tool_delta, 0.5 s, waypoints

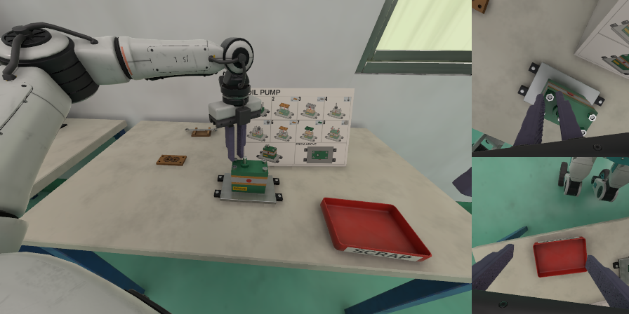R 370 156 112, -1 100 0, -92 -1 40, 128. L 0 296 386, 0 100 0, 85 0 52, 21. Base. Head 24 38. Camera 429, 0 62 78, 100 0 0

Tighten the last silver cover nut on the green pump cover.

R500500500 L500500513500500431482 E500500
